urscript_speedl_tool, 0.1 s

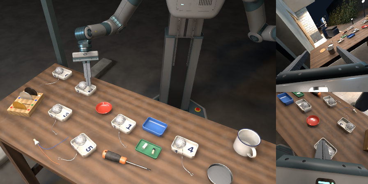R -257 761 917, 8 80 -59, -99 0 -14, 1. L 684 532 793, -61 19 -77, -69 34 63, 128. Base. Camera 817, 0 67 75, 100 0 0

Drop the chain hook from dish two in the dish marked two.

speedl(in_tool([-0.007, -0.001, 0.005, 0.00, 0.00, 0.00]), a=5) # right
rq_move(246) # right
speedl(in_tool([0.000, 0.000, 0.000, 0.00, 0.00, 0.00]), a=5) # left
rq_move(0) # left
set_base([0.000, 0.000, 0.00])
